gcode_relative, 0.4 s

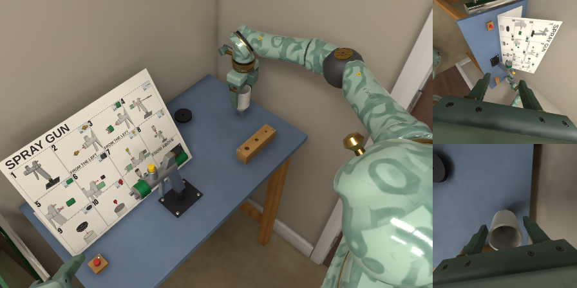R 572 -522 77, -1 -1 -100, -6 -100 1, 76. L 476 195 325, 39 -66 -64, 59 -35 73, 60. Base. Camera 200 260 905, 32 -54 -78, -86 -51 0

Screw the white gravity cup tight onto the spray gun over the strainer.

T1 G91 G1 X-0.8 Y0.4 Z-0.7 A0.0 B0.0 C0.0 S48.9
